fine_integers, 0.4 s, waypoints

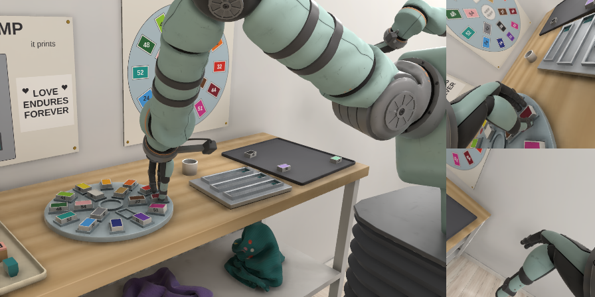R 506 -268 1010, 0 0 -100, 100 0 0, 81, tips 13 -10 103, 18 89 104, 3 90 105. L 402 444 833, 3 -1 -100, -98 22 -3, 22, tips 11 -22 104, 18 -56 105, 4 -57 104. Base. Camera -345 805 1199, 79 -53 -31, -55 -84 5
50591,-26769,100952,-22202,-22188,1,8060,1260,-1034,10330,1784,8898,10428,338,8962,10528,40183,44403,83303,-19562,24363,-398,2191,1145,-2198,10433,1780,-5579,10484,359,-5719,10448,0,0,0

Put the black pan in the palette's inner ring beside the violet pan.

50582,-26823,100935,-22189,-22177,-13,8060,1258,-1031,10331,1785,8896,10429,337,8961,10529,41548,41462,85496,-20213,23845,-387,2445,1249,-2046,10434,1779,-5724,10484,362,-5754,10447,9,0,0
